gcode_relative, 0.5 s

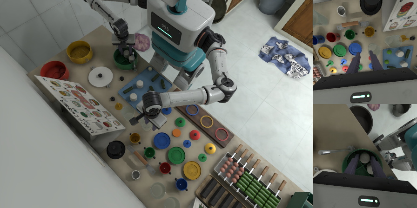R 267 -203 52, -13 -12 -98, -70 71 0, 47. L 540 280 178, 0 1 -100, 0 -100 -1, 36. Base. Camera 750 466 1045, -32 -26 -91, -69 73 4

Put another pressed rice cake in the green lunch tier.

T1 G91 G1 X6.1 Y14.0 Z102.2 A1.9 B-2.5 C0.0 S54.8
